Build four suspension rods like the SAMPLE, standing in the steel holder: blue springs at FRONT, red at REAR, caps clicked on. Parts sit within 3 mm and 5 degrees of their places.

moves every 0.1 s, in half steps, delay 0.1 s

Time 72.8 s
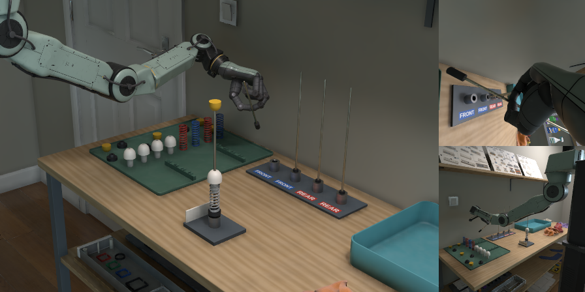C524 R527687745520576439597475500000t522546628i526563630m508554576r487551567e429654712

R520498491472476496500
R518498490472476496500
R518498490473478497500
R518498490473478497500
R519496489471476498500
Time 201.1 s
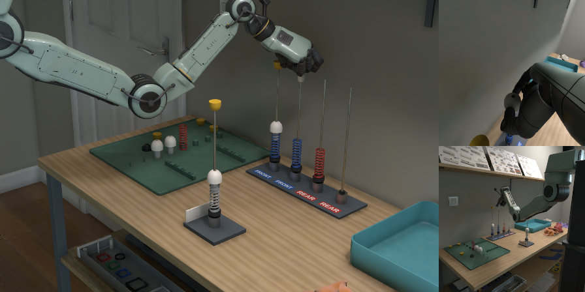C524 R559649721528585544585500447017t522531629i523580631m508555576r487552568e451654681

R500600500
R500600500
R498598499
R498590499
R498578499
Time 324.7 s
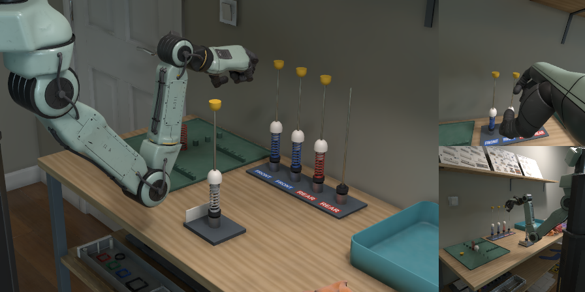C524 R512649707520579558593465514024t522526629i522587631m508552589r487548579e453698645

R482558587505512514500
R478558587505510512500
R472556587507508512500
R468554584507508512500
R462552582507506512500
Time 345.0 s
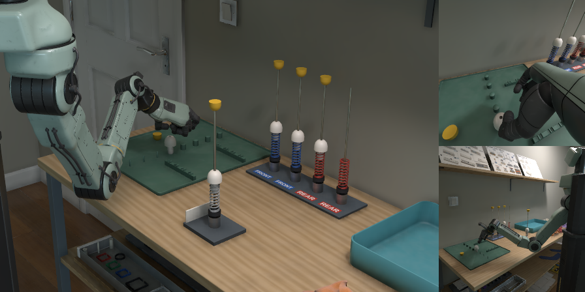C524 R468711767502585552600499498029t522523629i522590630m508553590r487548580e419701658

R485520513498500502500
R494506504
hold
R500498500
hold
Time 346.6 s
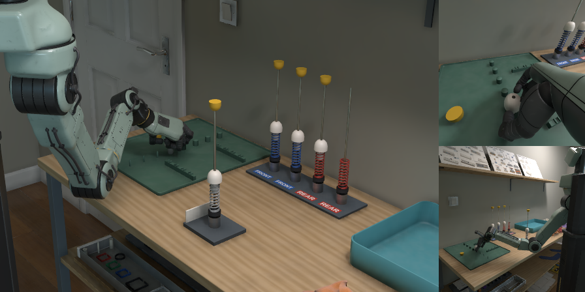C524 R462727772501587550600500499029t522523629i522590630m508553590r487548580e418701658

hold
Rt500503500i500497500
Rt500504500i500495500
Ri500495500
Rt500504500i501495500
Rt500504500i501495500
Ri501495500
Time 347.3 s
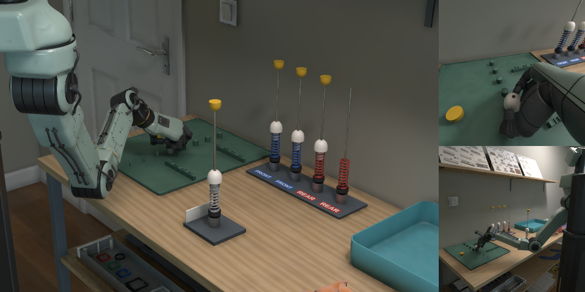C524 R462727772501587550600500499021t522528629i523583630m508553590r487548580e418701658

Rt500498500i499500500
Rt500501499i500498499m500500499r500500499
Rt501505498i501495498m500499496r500500496
Rt501507498i501494497
R500492500i501494498m500500496r500500496
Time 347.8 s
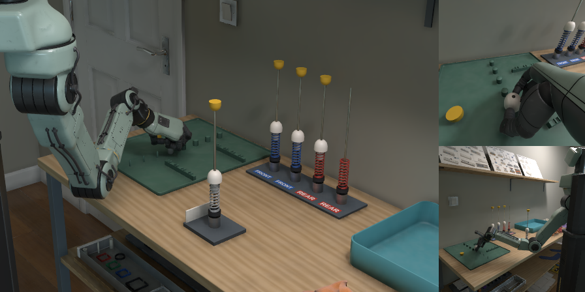C524 R462727772501587550600500499018t523529628i523581630m508552587r487549577e418701658

R500480500t500507498i501493498m500500496r500500497
R500460500m500500496r500500497
R500436498i501492498m500500496r500501497
R504414496m500500496r500501497
R510402493502500500500
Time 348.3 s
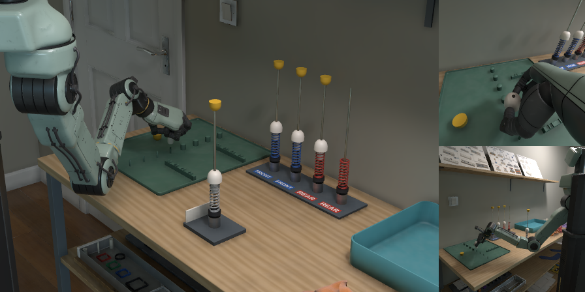C524 R462718772501586550600500499017t523530629i523581630m508552581r487549572e418700660

R519400483504500500500m500500497r500501497
R531404474506500500500
R542412464510502499500m500501498r500501498
R550420457512502499500
R556424453512502499500
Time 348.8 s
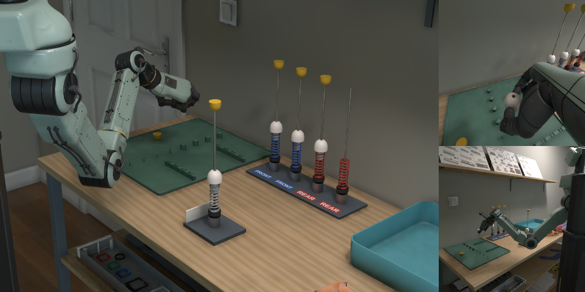C524 R470689765502583556600499498017t523530629i523581630m508553577r487551568e422696664

R559426451512502497500
R559428449512500497500
R561430449510498495500
R561430449508496492500
R561430447507496490500
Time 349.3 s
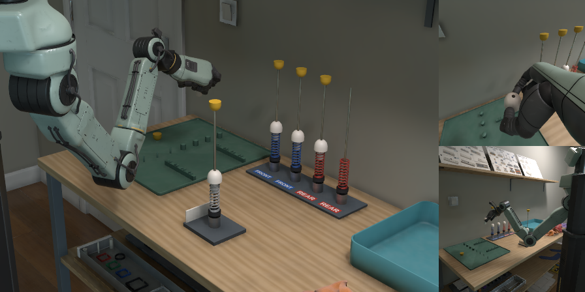C524 R487668752504576565600496498017t523530629i523581630m508553577r487551568e432696662

R557430445505494486500
R551428445505492484500
R543424444507492480500
R537422442507492476500
R529422437505490474500
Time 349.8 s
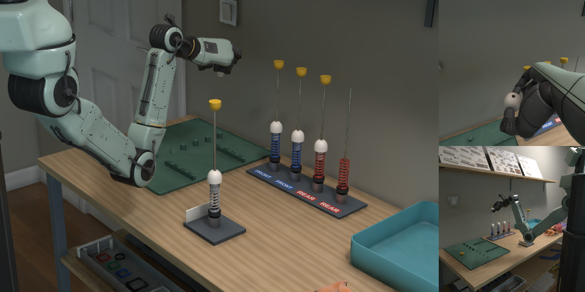C524 R502648737511571570598481505017t523530629i523581630m508553577r487551568e445693659

R523422435505490472500
R520424431508492470500
R516428427508494468500
R514434421506496470500
R518444415501498472500
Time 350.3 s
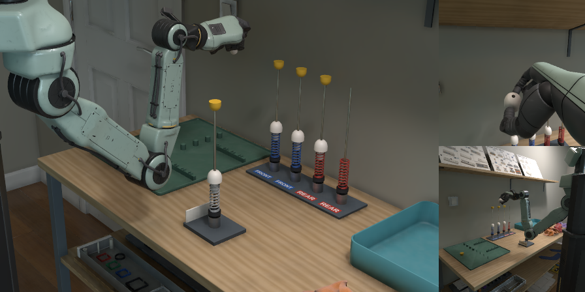C524 R509626718524561575588453510017t523530629i523581630m508553577r487551568e455691653

R527456411499500474500
R539474412497502482500
R552492415495504490500
R564506421492504500500
R572520428492506508500
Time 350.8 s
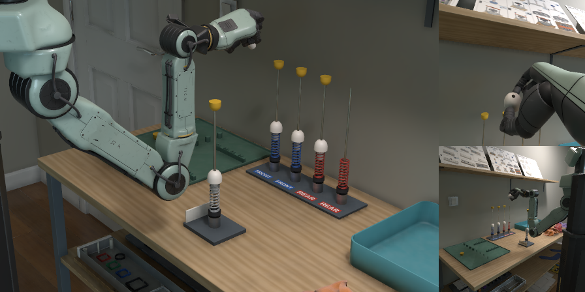C524 R520618694536558573579439510017t523530629i523581630m508553577r487551568e467691641

R576526432489506511500
R577530438489504515500
R581532440489504517500
R583534442489504519500
R583532442489504519500
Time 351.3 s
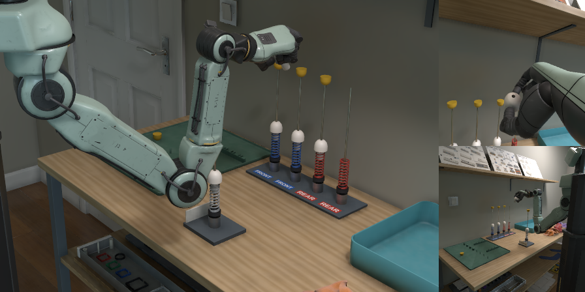C524 R542627676530570565586451513017t523530629i523581630m508553577r487551568e479687625

R583530444489502519500t499506498m500501499r500501499
R587528446489500519500
R589524448491496520500
R588520454491494518500
R586514462489492515500
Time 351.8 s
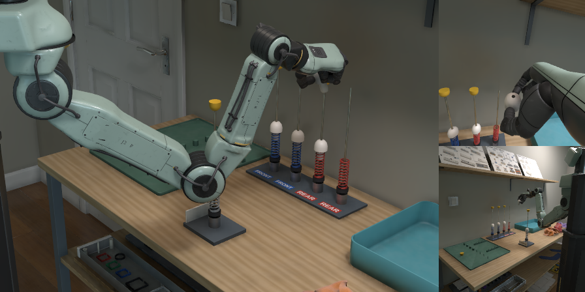C524 R566635661513581558594471519018t522530629i523581631m508554576r487552567e490677613

R575506480491488512500
R566500493494486508500
R564500501494486508500
R555502513494486508500
R545508524496488508500
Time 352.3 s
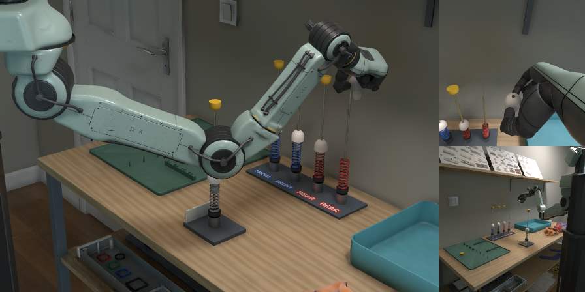C524 R585637657496585552593484533018t522530629i523581631m508554576r487552567e501659608

R538512532496488508500
R532512536496486508500
R524510541495486510500
R518508547497488510500
R513506551498490508500
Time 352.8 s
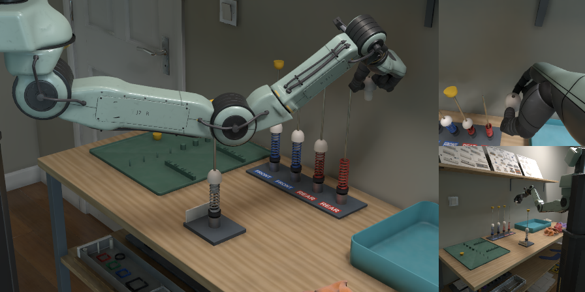C524 R594641666480586547588495547018t522530629i523581631m508554576r487552567e507641611

R499492558498492506500
R483474563
R477472555
R482480535
R491488518
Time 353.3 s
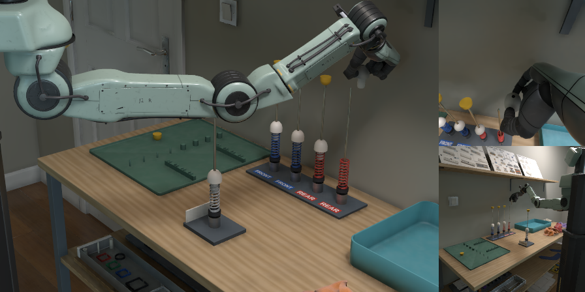C524 R591637680474586544586500551018t522530629i523581631m508554576r487552567e508630619

hold
hold
R500500500500498500500
hold
hold
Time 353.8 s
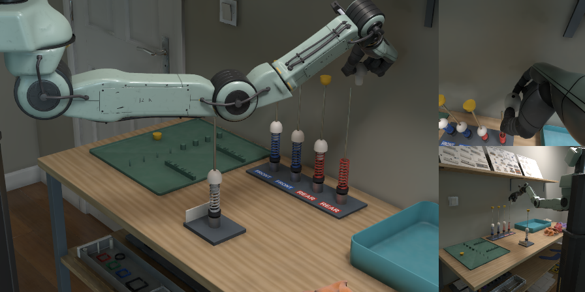C524 R590636681474586544586499551018t522530629i523581631m508554576r487552567e507630621

R494502508
R487504517
R485508525502500502500
R485512525
R489514515
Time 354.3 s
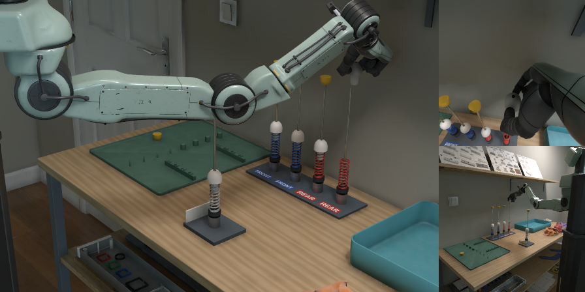C524 R588637684474585545586500551018t522530629i523581631m508554576r487552567e507633622

R496514504
R500514498
R500516498
R500526500
R500540502
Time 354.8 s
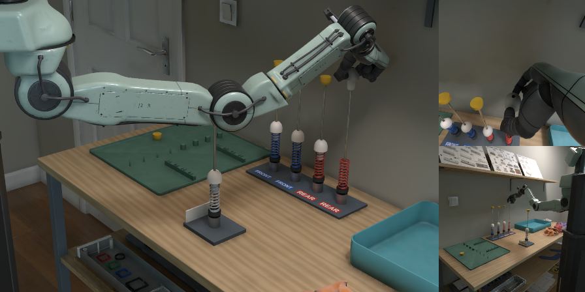C524 R587642686473585545586500551018t522530629i523581631m508554576r487552567e506637623

R500562500
R500582500
R500596500
R500600500
R500600500
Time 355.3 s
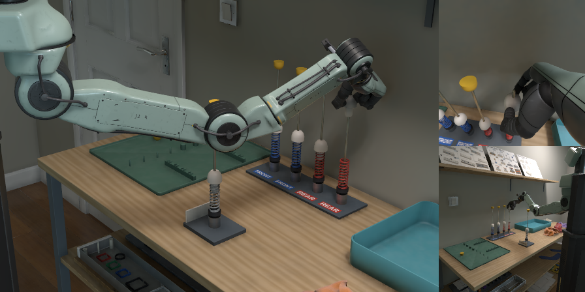C524 R587663686473585545586500552018t522530629i523581631m508554576r487552567e502650623

R500598500
R500590500
R500578500
R498556500
R498532500
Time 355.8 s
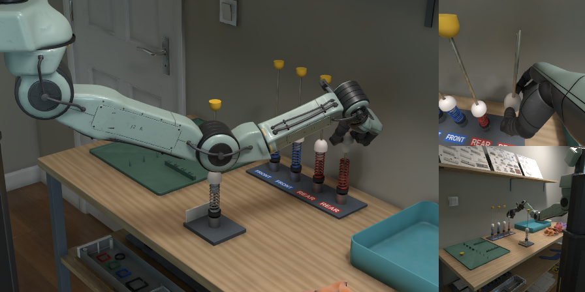C524 R587688686473585545586500552018t522530629i523581631m508554576r487552567e498662621

R500514500
hold
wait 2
R500504500
R502510500
R502514500
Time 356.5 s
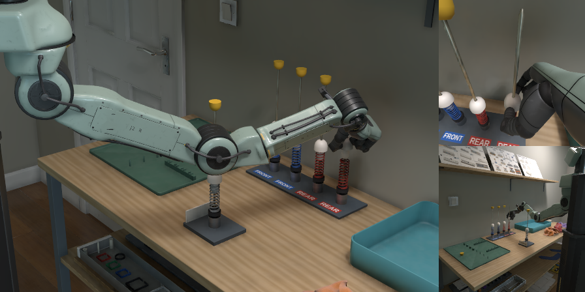C524 R587691687473585545586500551018t522530629i523581631m508554576r487552567e497664621

R500516500
R500524500
R500530500
R498528498
R500520498
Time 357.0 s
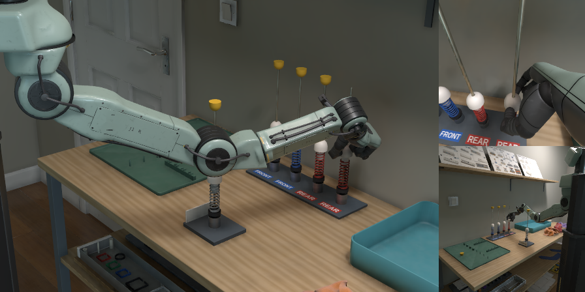C524 R587697687473585545586500552018t522530629i523581631m508554576r487552567e496665621

R500510500
R500502500
hold
hold
Rt500503499i501496499
Rt499500500i500499500
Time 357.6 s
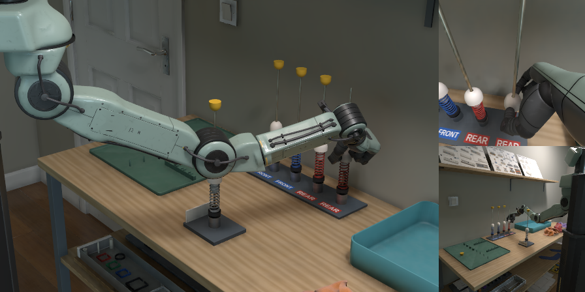C524 R587700686473585545586500551018t522530629i523581631m508554576r487552567e496666621

Rt500499500i500501500
Rt500499500
Rt500499500i500501500
Rt500498500
Rt500494501i499505500m500500501r500500501
Rt499492500i499508499m500499506r500498506
Rt499495499i499506499m500499507
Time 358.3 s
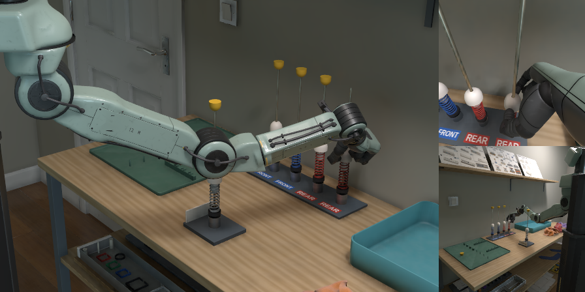C524 R587700686473585545586500551023t522526630i523584631m508554576r487552567e496666621

Rt500499499m500500507r500499506
Rm500500507r500499506
Rm500499506r500499506
Rm500499504r500499504
hold
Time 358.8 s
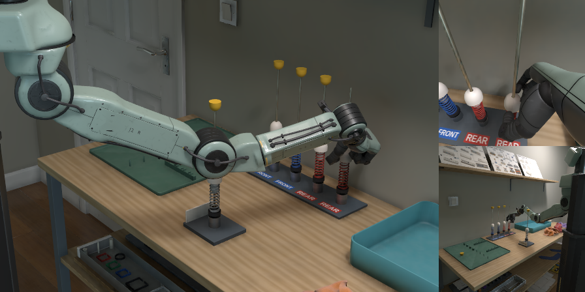C524 R587700686473585545586500551030t522522629i522590630m508553587r487549578e496666621

Rm500500501
R500500492t500504500i500497500
R503500480t500503500
R506496464t500509498i501491498m500500497r500500498
R505486448500500498500t500501500i500498500m500500501r500500501
R495472448502502494500t500502500i500498500m500500501r500500501
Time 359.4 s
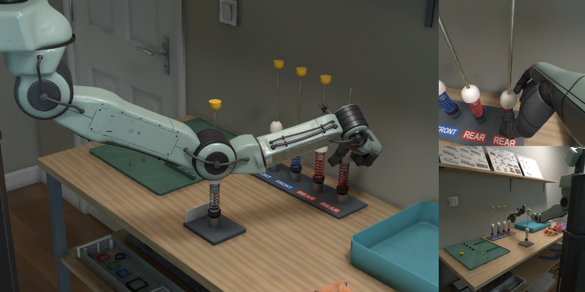C524 R587700683473585545586500551025t522525629i522587630m508552589r487548579e496666619

R480458463504504492500t500498501i499503501
R469448478505504490500
R463438484505504490500
R459432484505504488500
R453428484507504488500
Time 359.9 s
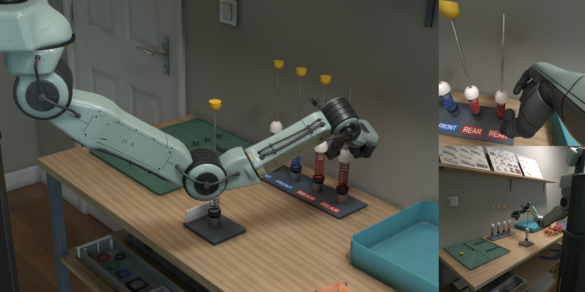C524 R583687672483586549587490548023t522527629i522586630m508552590r487549580e490677613

R445426485507504488500
R438428491507506488500
R428434498508506492500
R417440508510506495500
R411446515510508497500
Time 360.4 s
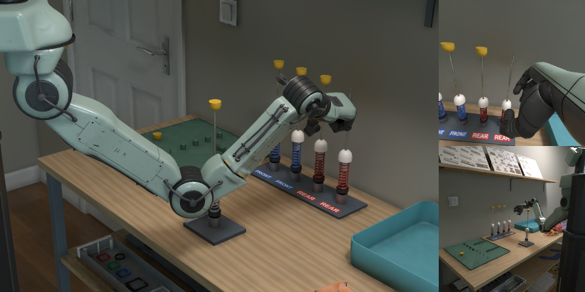C524 R567667669497584555588477541023t522527629i522586630m508552590r487549580e482687611

R407452521510506499500
R404458527510504499500
R404462533510504501500
R406466537512502503500
R406468541512500503500
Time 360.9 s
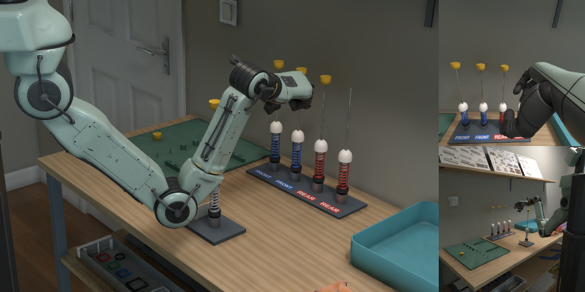C524 R542654674504578563590470531023t522527629i522586630m508552590r487549580e473696615

R408470545510498505500
R409474549510498507500
R411478554510498509500
R413480558509496510500
R419484564509496510500
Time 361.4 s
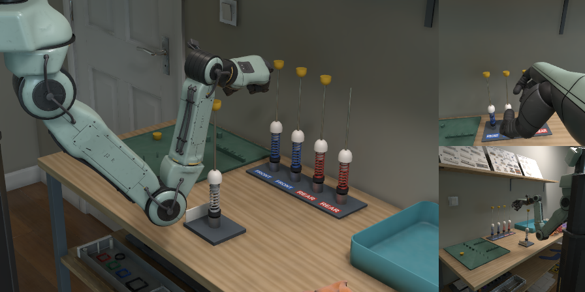C524 R519647685502572570591470528023t522527629i522586630m508552590r487549580e465699624

R426490570507498512500
R444502579503502518500
R465514588499508520500
R498532588495514520500
R522548585493518518500
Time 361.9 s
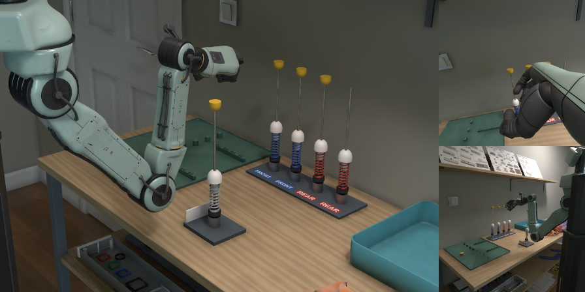C524 R498645707493567573596483524023t522527629i522586630m508552590r487549580e457698640

R534558578489520515500
R536562574489522511500
R532566576490522509500
R522568577490520507500
R508566581492518506500
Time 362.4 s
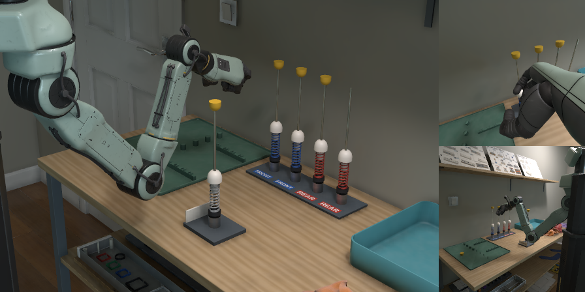C524 R506661730496574568600499507023t522527629i522586630m508552590r487549580e450696651

R494564582496514504500
R482560583496512502500
R472556583496510502500
R460552582
R452550580500504500500
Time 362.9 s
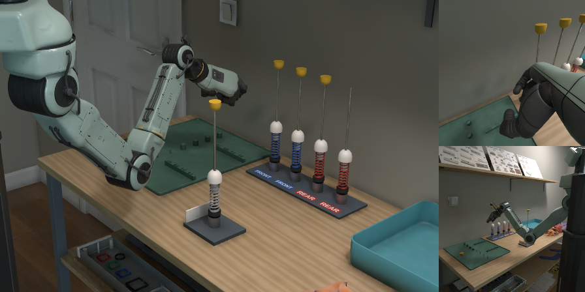C524 R502679752500578563600504494023t522527629i522586630m508552590r487549580e441694659

R448548575500502500500
R444548573498500500500
R438552569496498500500
R437554563496496500500
R435556557496494498500
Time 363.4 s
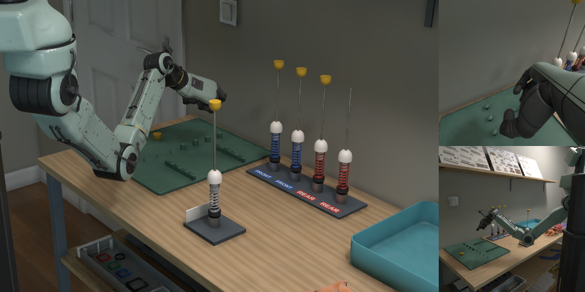C524 R487693773501579561600504493023t522527629i522586630m508552590r487549580e431692666

R431558553494492498500
R429560550494492498500
R429560550494492498500
R429560548492490498500
R431558549492490498500
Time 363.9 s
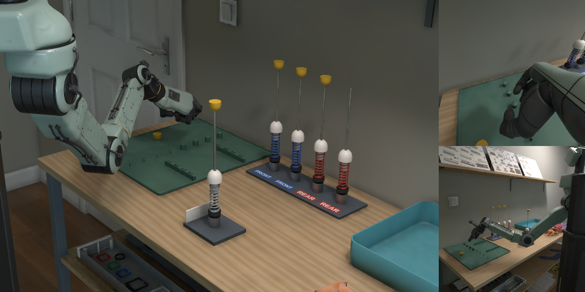C524 R467710788498583556600502500023t522527629i522586630m508552590r487549580e422689671

R436556545494492498500
R444548539494494498500
R459534528496496500500
R475520517498496500500
R490510505
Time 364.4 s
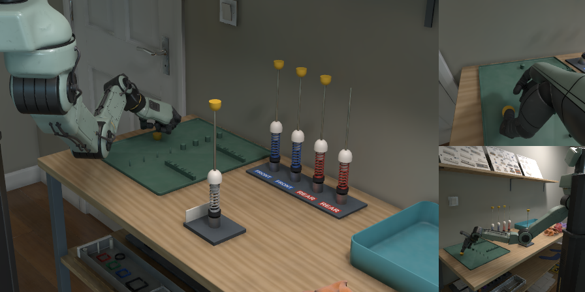C524 R450724799497586550600500507023t522527629i522586630m508552590r487549580e415682679

hold
hold
hold
hold
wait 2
R502506498
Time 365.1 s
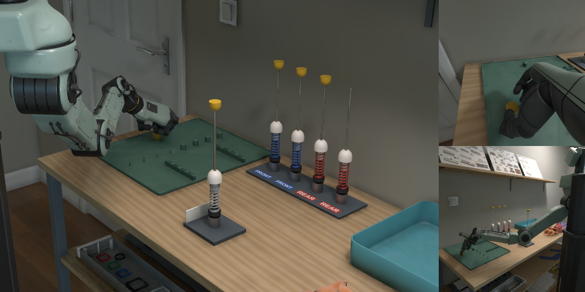C524 R449725800496587550600500508023t522527629i522586630m508552590r487549580e414682679

R500516498
R500526500
R500530500
R500524500
R500518498
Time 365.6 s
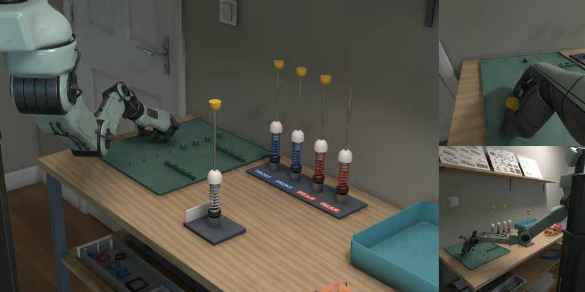C524 R449731800496587550600500508023t522527629i522586630m508552590r487549580e414682679

R500508498
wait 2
R500500500t500502500i500498500
Rt500505500i500495500
hold
Ri500495500
